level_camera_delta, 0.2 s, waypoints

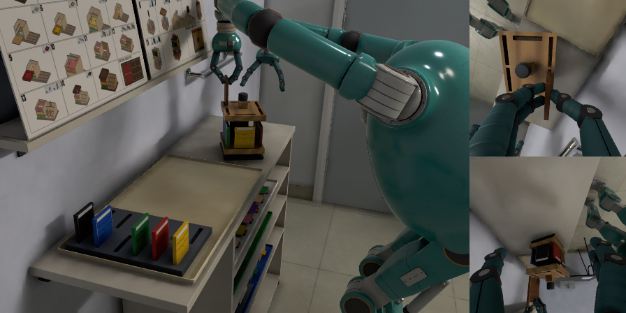R 116 438 1672, -17 82 -54, 95 -1 -30, 126, tips 0 -75 146, 12 74 147, -12 74 147. L -14 367 1455, 3 100 0, -99 3 -10, 3, tips 0 10 145, 12 -10 146, -12 -10 146. Base. Camera 611, 1 40 92, 100 -3 0

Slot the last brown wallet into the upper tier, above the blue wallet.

R500500500500500500500 L498504499499499500497t500487493i500512495m500511495 B500500500
